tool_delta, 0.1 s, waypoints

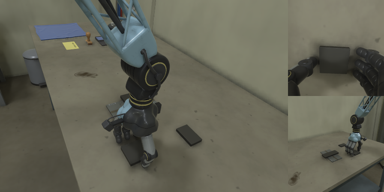R 16 462 372, -1 100 1, -51 -1 86, 88, tips 0 -56 176, 30 54 178, 0 55 178, -30 55 178. Camera 1315, 5 58 81, 100 -9 0

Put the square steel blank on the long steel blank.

R501500507498500500501t500500500i500499500m500499500r500499500
